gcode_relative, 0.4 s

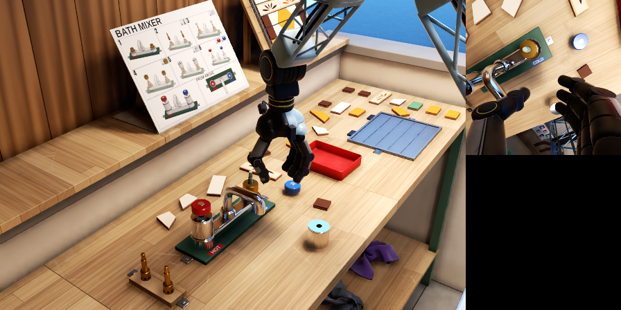R 666 -153 155, 0 1 -100, -53 -85 0, 50, tips 0 -38 176, 30 36 178, 0 36 179, -30 36 178. Camera 111 793 820, 52 -70 -49, -81 -59 -2

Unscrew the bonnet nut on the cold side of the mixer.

G91 G1 X50.4 Y-5.4 Z4.5 A0.4 B0.4 C-39.7 S50.4
